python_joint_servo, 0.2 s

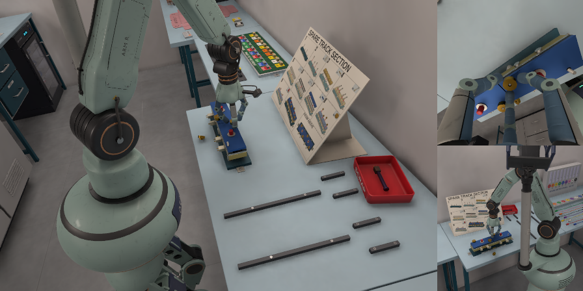R joints -32 20 126 -5 30 -168, 321 209 89, 0 0 -100, -91 -42 0, 31, tips 0 -24 147, 20 11 147, -21 12 147. Torso joints 308. Base. Camera 179 -620 677, 7 77 -63, 97 -20 -13
arm.servo_j([-0.565, 0.347, 2.196, -0.093, 0.521, -2.927])
arm.gripper.move(0.031)
arm.move_thumb(0.000, -0.024, 0.147)
arm.move_index(0.020, 0.011, 0.147)
arm.move_middle(-0.021, 0.012, 0.147)
torso.move(0.308)
base.move(0.000, 0.000, 0.000)

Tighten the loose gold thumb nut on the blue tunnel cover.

arm.servo_j([-0.566, 0.348, 2.194, -0.095, 0.523, -2.923])
arm.gripper.move(0.024)
arm.move_thumb(0.000, -0.018, 0.147)
arm.move_index(0.016, 0.009, 0.147)
arm.move_middle(-0.016, 0.009, 0.147)
